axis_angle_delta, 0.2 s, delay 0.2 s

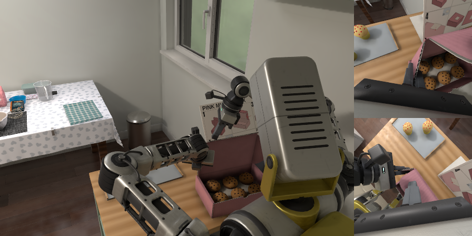R 452 -144 1158, 21 28 -94, 76 -64 -2, 0. L 465 -84 1043, 42 -42 -80, -72 -70 -1, 3. Base. Camera -185 471 1711, 72 -50 -48, -57 -82 0

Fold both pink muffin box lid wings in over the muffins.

right position: -0.9 0.0 -5.7; rotation: -0.03 0.94 0.34 1.0
left position: 0.2 0.0 0.1; rotation: 0.27 0.74 0.62 1.3; gripper: 0.0
